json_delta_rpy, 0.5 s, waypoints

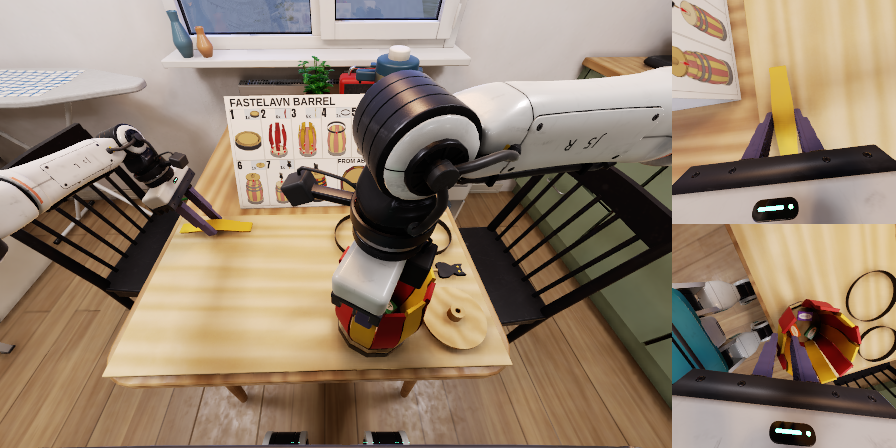R 292 -47 197, 0 0 -100, 88 -48 0, 24. L 595 329 28, 1 -34 -94, -100 -3 0, 38. Base. Head 0 49. Camera 148 0 538, 66 0 -75, 0 -100 0

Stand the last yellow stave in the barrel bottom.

{"right": {"position": {"x": 5.2, "y": 6.6, "z": 37.8}, "rotation": {"roll": 2.1, "pitch": 0.6, "yaw": -2.5}, "grip": 0.23}, "left": {"position": {"x": -10.9, "y": -9.4, "z": 40.8}, "rotation": {"roll": -2.9, "pitch": 0.0, "yaw": 0.0}, "grip": 0.22}, "base": {"forward": -0.2, "left": 0.0, "turn_left": 0.0}, "head": {"pan": -0.1, "tilt": 0.0}}
